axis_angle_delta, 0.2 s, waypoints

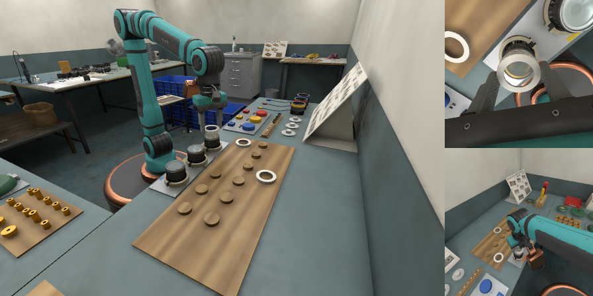R 443 -305 88, 0 0 -100, -77 -63 0, 58. Camera 586 -986 391, -13 86 -49, 99 14 -2

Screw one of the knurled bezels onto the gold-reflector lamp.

position: 0.0 0.0 -1.2; rotation: -0.24 -0.25 -0.94 0.1; gripper: 5.0
